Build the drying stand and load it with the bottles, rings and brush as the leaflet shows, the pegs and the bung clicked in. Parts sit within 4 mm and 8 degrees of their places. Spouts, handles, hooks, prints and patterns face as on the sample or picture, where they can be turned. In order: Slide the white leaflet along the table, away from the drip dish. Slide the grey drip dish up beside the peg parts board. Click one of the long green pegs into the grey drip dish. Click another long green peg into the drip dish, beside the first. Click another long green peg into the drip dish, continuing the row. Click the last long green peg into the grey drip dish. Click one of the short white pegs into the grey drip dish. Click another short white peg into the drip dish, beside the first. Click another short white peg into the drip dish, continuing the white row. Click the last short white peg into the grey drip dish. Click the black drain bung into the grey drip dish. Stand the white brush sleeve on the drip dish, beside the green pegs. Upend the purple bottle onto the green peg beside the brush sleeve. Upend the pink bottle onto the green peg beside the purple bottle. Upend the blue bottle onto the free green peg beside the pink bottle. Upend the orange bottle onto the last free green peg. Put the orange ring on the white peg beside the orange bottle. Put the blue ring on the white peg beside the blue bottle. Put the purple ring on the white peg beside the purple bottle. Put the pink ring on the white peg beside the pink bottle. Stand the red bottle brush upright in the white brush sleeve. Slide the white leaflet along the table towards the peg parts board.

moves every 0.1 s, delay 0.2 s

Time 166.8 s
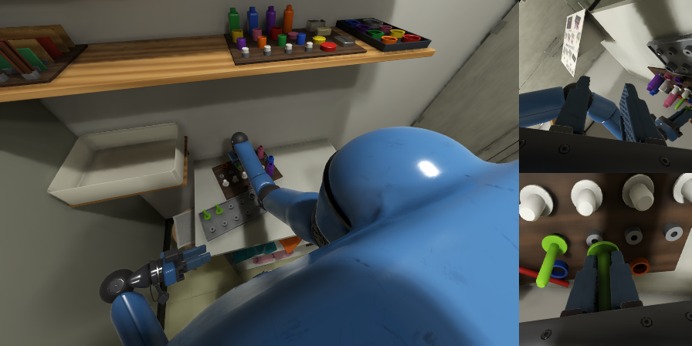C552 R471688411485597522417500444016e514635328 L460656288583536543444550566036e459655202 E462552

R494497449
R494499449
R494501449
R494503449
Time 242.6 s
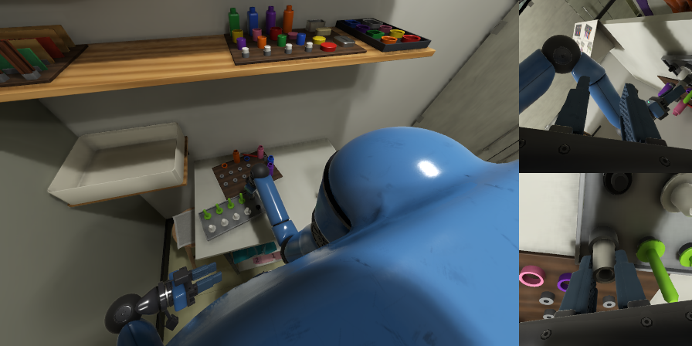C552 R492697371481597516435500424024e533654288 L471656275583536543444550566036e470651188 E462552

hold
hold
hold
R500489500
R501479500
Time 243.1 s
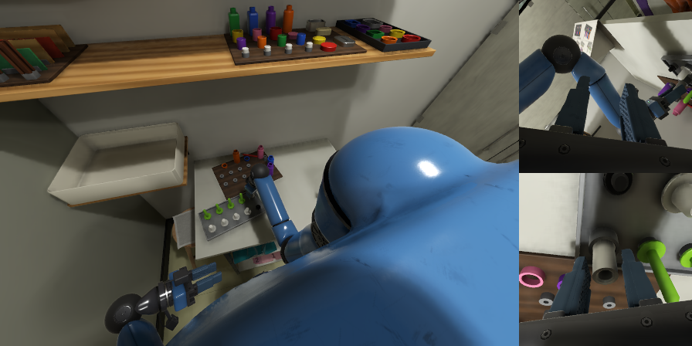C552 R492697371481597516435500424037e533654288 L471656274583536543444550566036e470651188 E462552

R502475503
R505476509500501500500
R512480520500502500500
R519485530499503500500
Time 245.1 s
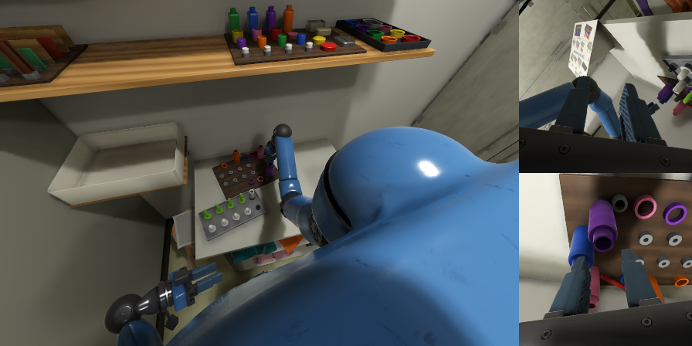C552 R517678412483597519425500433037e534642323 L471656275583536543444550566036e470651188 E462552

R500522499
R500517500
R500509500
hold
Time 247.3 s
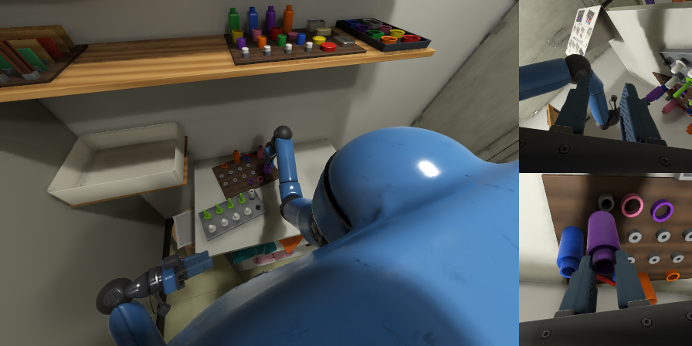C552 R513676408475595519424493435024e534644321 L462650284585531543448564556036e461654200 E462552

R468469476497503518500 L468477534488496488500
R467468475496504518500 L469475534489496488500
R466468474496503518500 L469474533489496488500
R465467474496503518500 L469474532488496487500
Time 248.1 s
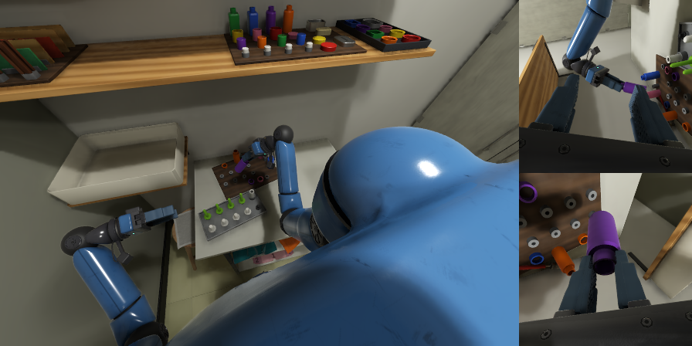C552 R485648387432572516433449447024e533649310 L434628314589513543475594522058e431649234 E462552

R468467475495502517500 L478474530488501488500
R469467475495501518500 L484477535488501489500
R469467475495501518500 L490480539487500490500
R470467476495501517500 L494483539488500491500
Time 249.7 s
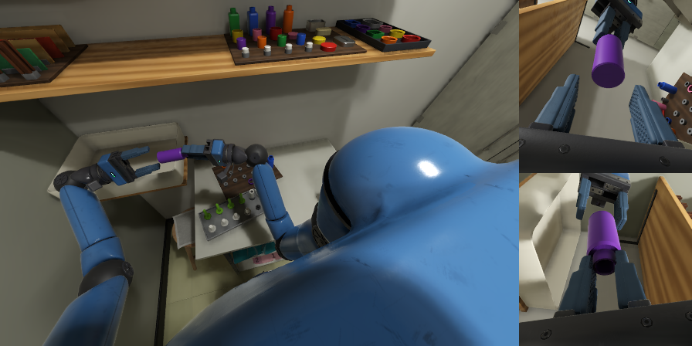C552 R442602353400502510495405470024e529653293 L417605349592496540513597481058e411624264 E462552

L507499502
L515499503500500499500
L519499504
L520498503
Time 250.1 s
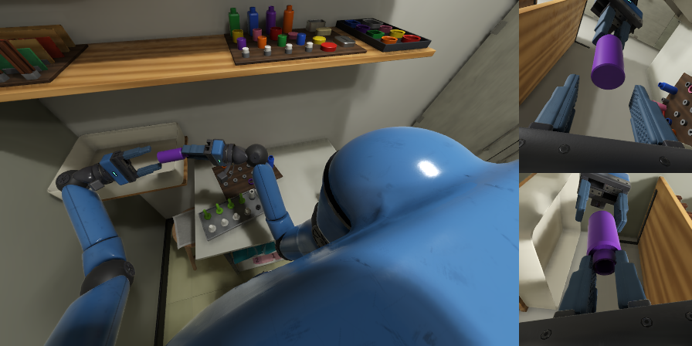C552 R442602353400502510495405470024e529653294 L419605350592495540513597481058e412624264 E462552

L517498502
L513498501
hold
L501500500
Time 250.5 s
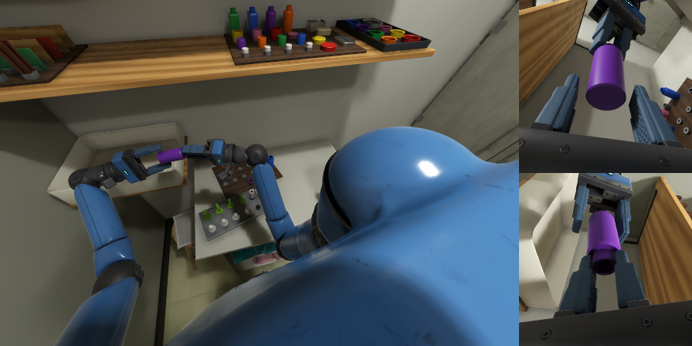C552 R442602353400502510495405470024e529653293 L426605351592495540514597481058e416628264 E462552

L500500500500500500476
hold
hold
hold
hold
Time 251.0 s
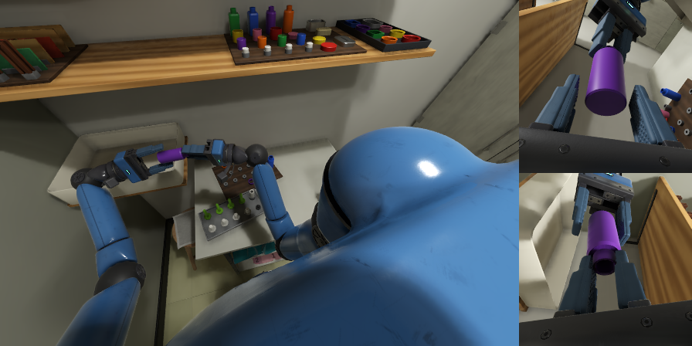C552 R442602353400502510495405470024e529653293 L427605351592495540514597481051e417628264 E462552

hold
L500499500500500500493
L500499500500500500504
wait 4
R500500500500500500515
hold
hold
hold
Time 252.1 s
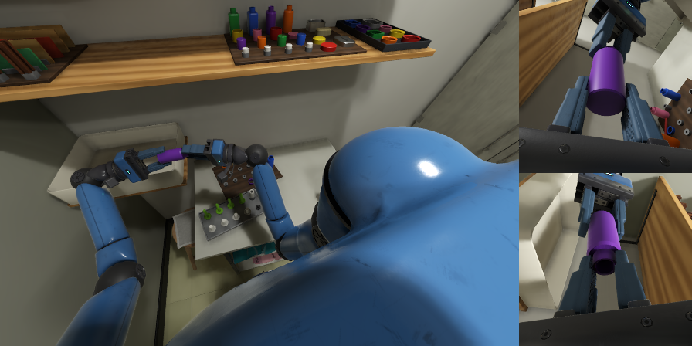C552 R442602353400502510495405470024e529653293 L427605351592495540514597481039e417628264 E462552

hold
hold
R505498501 L496501499
R513497502500500499500 L488502498500500501500
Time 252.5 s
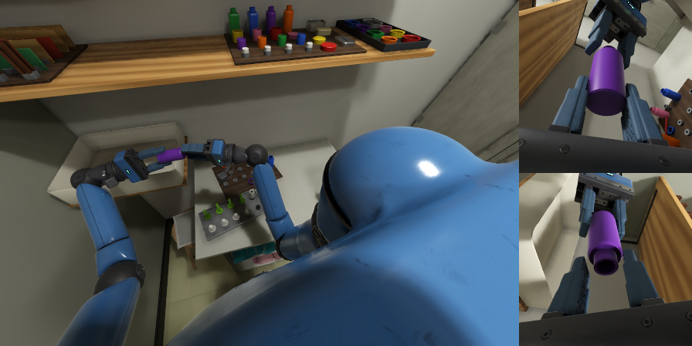C552 R442602353400502510495405470039e529653293 L427604351592495540514597481039e417628264 E462552

R516495506500500498500 L487504498499499503500
R515492512499500496500 L493507499498499506500
R513491516499499495500 L502511501497499509500
R511493518500499494500 L510515504496499513500
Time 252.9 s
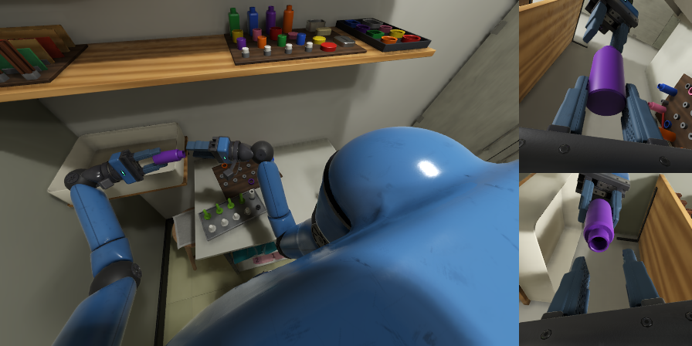C552 R447600355401504510493405470039e529653295 L423606350591498540511597480039e415627264 E462552

R510495520500500493500 L517518505496499516500
R510496521500500492500 L521519505496498517500
R511499520500500492500 L522521505495498517500
R512502519500500493500 L523522505495498516500
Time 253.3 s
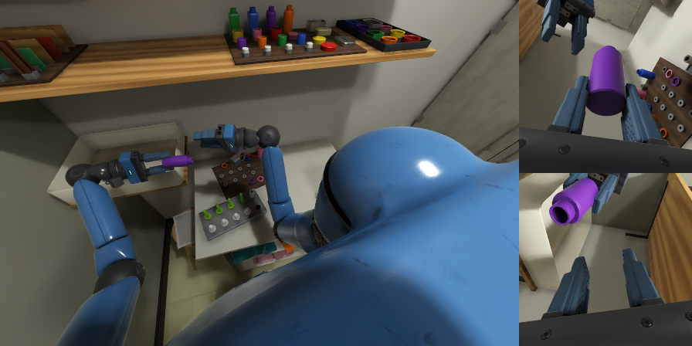C552 R452598363401514509484406471039e527650306 L428613352589520542491596474039e417627264 E462552

R512505519500501493500 L524521505495498517500
R512507519500501493500 L524522505495498517500
R513509518501500494500 L523522505495499517500
R513510517501500494500 L524522505495499517500
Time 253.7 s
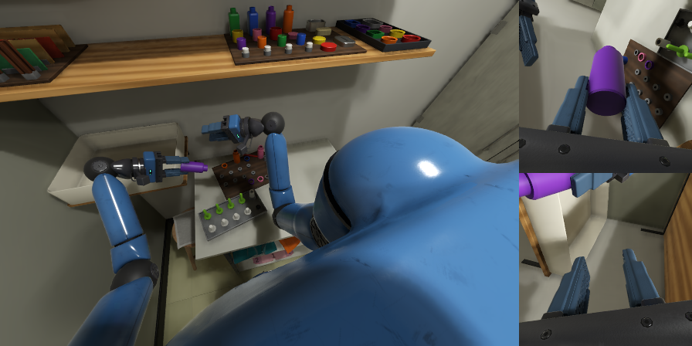C552 R457599372404525509473408471039e527646316 L439623355579545542467588466039e424630265 E462552

R513511517501500494500 L524522506495498517500
R513512516502500494500 L524522505496498516500
R513512515502501494500 L524522505496498516500
R513512515501501494500 L523521505495498517500
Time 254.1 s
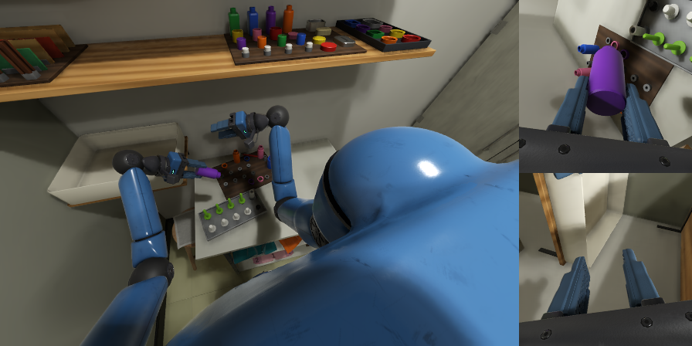C552 R463604380406534509465412469039e528643321 L449633357563567539447574459039e433632267 E462552

R513513516502500494500 L523520505495499517500
R513515516502500494500 L523520505496499517500
R515518519503501493500 L522521505496498517500
R520523525504501490500 L521520505495498517500
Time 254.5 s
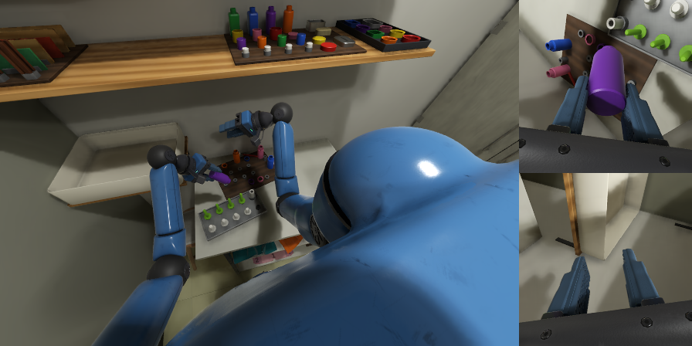C552 R469610387410542511457416467039e530642324 L460643359543583535431555453039e443632269 E462552

R523528530505500488500 L521519505495498517500
R524532533507500486500 L520518504496498517500
R523533535508500485500 L519517504496498517500
R522534535508499485500 L518517504496499517500
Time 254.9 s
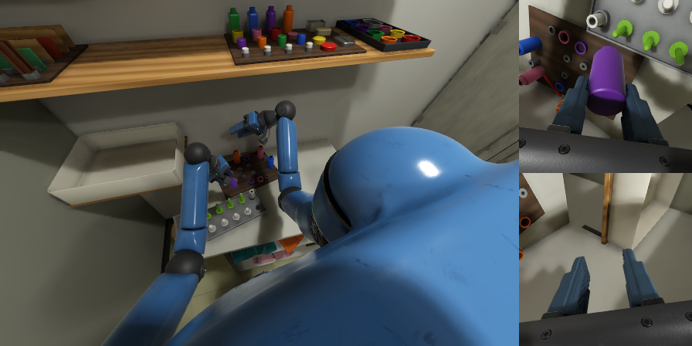C552 R478621399418555515444426462039e532639328 L469652362518594529421532447039e454631272 E462552

R521533535509499485500 L515516503496499515500
R520533535510499484500 L512514502497499513500
R519533535510499484500 L509515501498499510500
R518533535509499484500 L506515501498499506500
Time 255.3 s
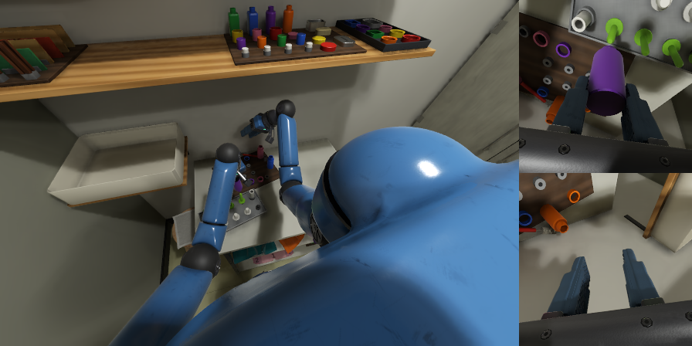C552 R487637415431570521431446452039e533636332 L476660363494597523417508445039e464627274 E462552

R517534536509500484500 L502511500499499503500
R517535536509500484500 L501505500500500501500
R517536536508500484500
R516536536508500485500
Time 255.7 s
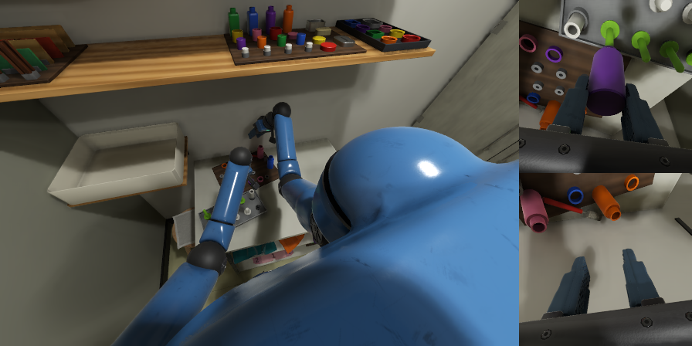C552 R495652431449581530422471445039e532632337 L479665364485597521418500443039e469625275 E462552

R514535531507501487500
R511533526505501489500
R508528519504501492500
R504521511503501496500
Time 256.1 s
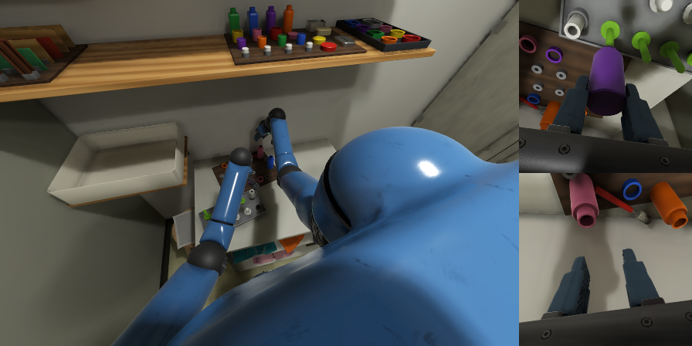C552 R503668445467586538418494443039e531626343 L479666364485597521417500444039e469625275 E462552

R501514504
R500505501
hold
hold
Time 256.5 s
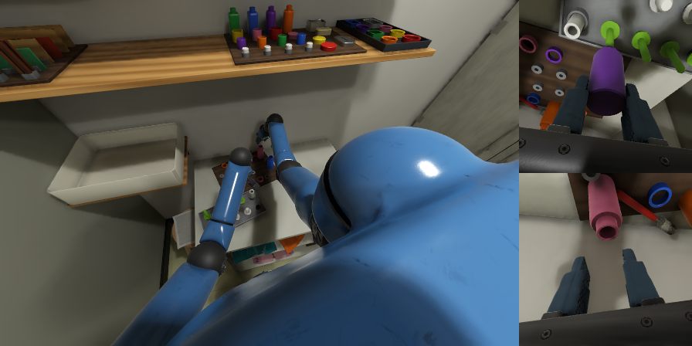C552 R504677449472587541418500443039e530623346 L479666364485597521417500444039e469625275 E462552

L500508500
L499518500501500501500
R498505496 L499524499
R497511493 L500525499
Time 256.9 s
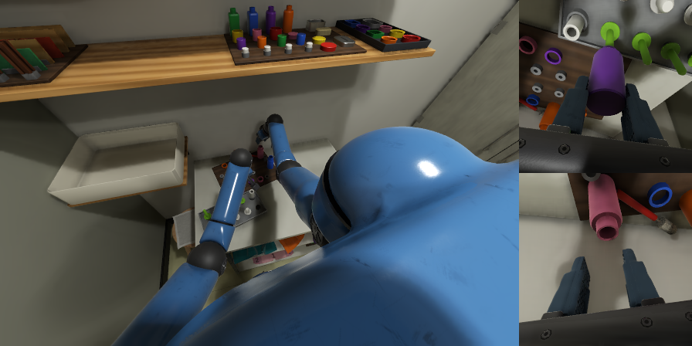C552 R504677450472587541417500444039e530623346 L479668364485597521417500444039e469625275 E462552

R497515495 L500525499
R499516497 L500525500
R500514499 L500522500
R500511500 L500517500
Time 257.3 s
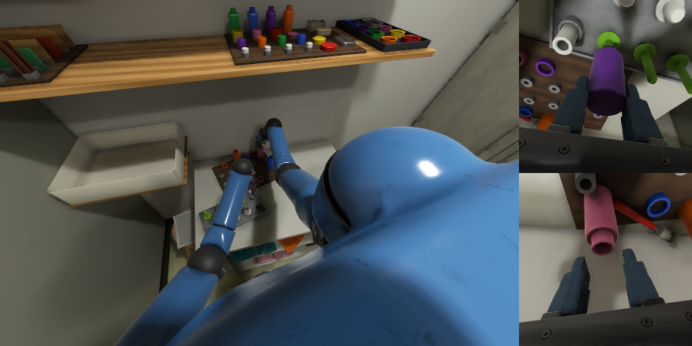C552 R503682448472587541417500444039e529625345 L479680364484596522417499444039e469627274 E462552

R500506500 L500509499
L500502499
hold
R500499499501500500480 L500499500500500500514
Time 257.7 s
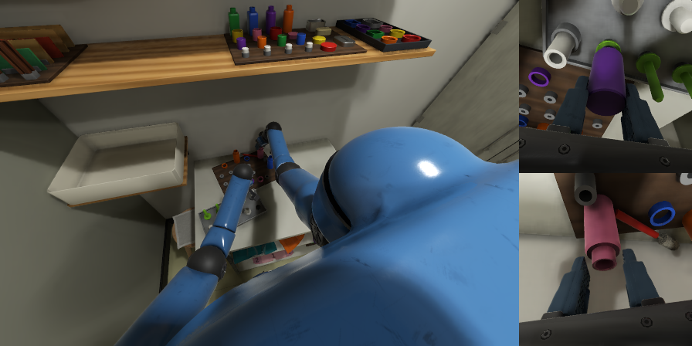C552 R503686447472587541417500444039e529624345 L478686364485596522417499444039e469628273 E462552

hold
L500500500
hold
hold
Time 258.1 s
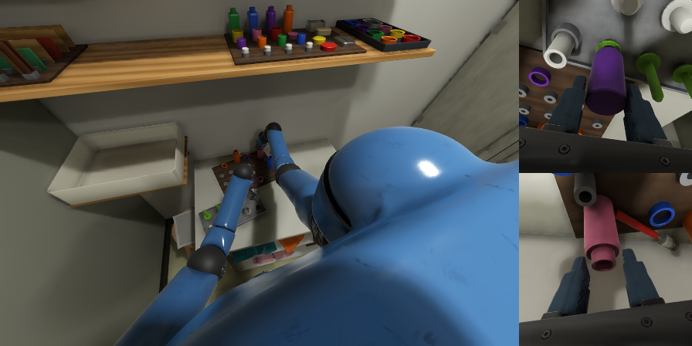C552 R503686447472586542417500444039e529625344 L479686364485596522417500444051e469627273 E462552

hold
hold
hold
R505492501500500500492 L500489499
R509485501499500500500 L500479499
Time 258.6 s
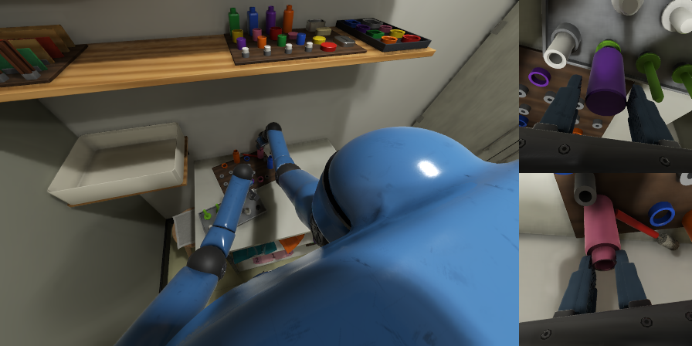C552 R503686447472586542417500444025e529625344 L479686364485596522417500444053e469627273 E462552

R504482500498501502500 L500474499501500499500
R493482499496502505500 L498474498502500498500
R479482495493502508500 L493477495504500496500
R469484489491502511500 L489482492507500493505
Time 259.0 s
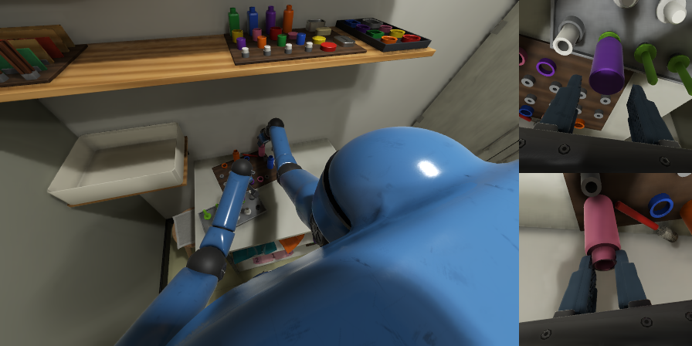C552 R505680448470587540417497445025e530625344 L478677363486596523417501444053e468628273 E462552

R465486481489502512500 L483486488510500490500
R465487474487502512500 L479487484513500488500
R468489468485502511500 L478487482513500487500
R472490463485501511500 L477486481513500487500
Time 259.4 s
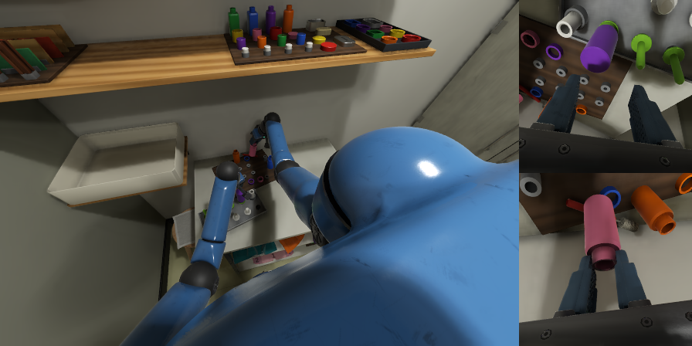C552 R491674441457586528417475450025e528623346 L473669359497594535419518445058e463636265 E462552

R475492460485501510500 L476486480513500488500
R476493457484501510500 L476486480513501488500
R477492455483501509500 L475486481512501487500
R479492454483501508500 L475485480512500487500
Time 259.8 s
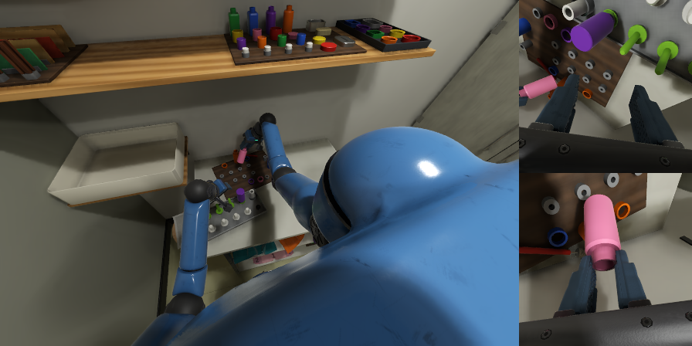C552 R479670425444583510422452460025e526627342 L462663351515583553424544452058e454646249 E462552

R479492454483501508500 L475485479513500487500
R479491454483500508500 L476485479513500487500
R480490454483500508500 L476485480512501487500
R480490454483501507500 L476485481512501488500
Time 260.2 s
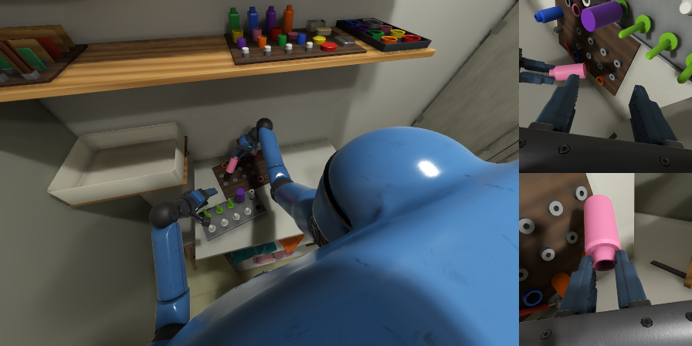C552 R469666405435575491428435476025e525634334 L451656341531567568436567463058e449652233 E462552

R479489455482501506500 L476485481512501488500
R479488456482501507500 L476484481512501487500
R479487456482500507500 L476484480512501487500
R480486457483500506500 L477485480512501487500
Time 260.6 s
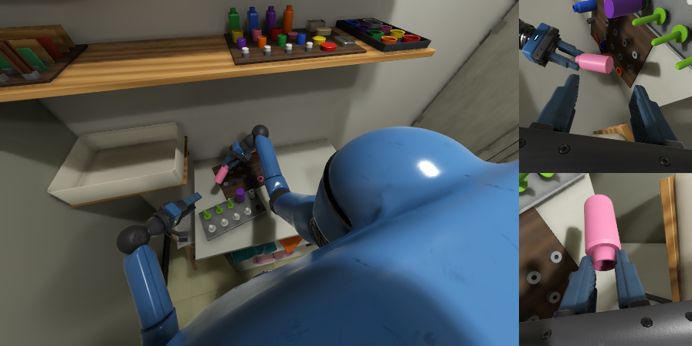C552 R460661385427563473435424496025e524640326 L440649333543546578450584478058e447654222 E462552

R480484458483500506500 L479486482511501488500
R479483459482500507500 L481488484510501490500
R478483460482499507500 L486491488507501492500
R479484461483499507500 L491493492505501495500
